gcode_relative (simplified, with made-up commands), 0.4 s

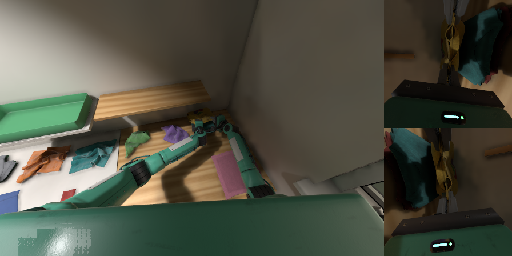R 757 -185 99, 83 38 -40, 37 16 92, 5. L 730 -75 100, 93 0 -37, -37 0 -93, 6. Base. Head -3 52. Camera 131 -5 792, 62 -3 -79, -5 -100 0

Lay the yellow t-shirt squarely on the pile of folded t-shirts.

T1 G91 G1 X-12.8 Y-2.4 Z-17.7 A-1.2 B2.2 C0.0 S2.0
T2 G91 G1 X-12.2 Y-2.2 Z-19.5 A0.3 B2.8 C0.0 S3.7
